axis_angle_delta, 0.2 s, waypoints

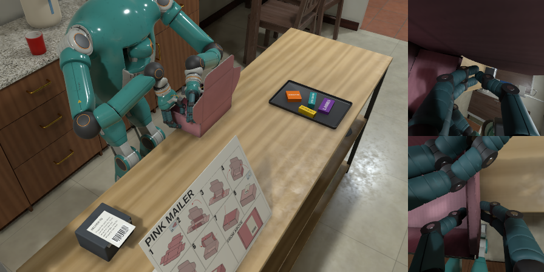R 441 -117 24, 34 12 -93, 3 -99 -12, 19, tips 0 -23 144, 12 13 146, -12 13 146. L 521 -140 97, 50 -76 -43, 24 -35 90, 0, tips 0 7 144, 12 -3 146, -12 -4 145. Base. Camera 1178 -984 995, -43 60 -68, 81 58 0

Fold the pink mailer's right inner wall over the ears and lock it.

right position: 0.0 0.0 0.0; rotation: 0.13 -0.02 -0.99 0.1; gripper: 0.2; thumb: 0.0 2.1 -0.8; index: 0.0 -1.5 -0.7; middle: 0.0 -1.4 -0.6
left position: 0.0 0.0 0.3; rotation: 0.06 0.06 1.00 0.5; thumb: 0.0 0.0 0.0; index: 0.0 0.1 0.0; middle: 0.0 -0.4 0.1
base: 0.0 0.0 0.0
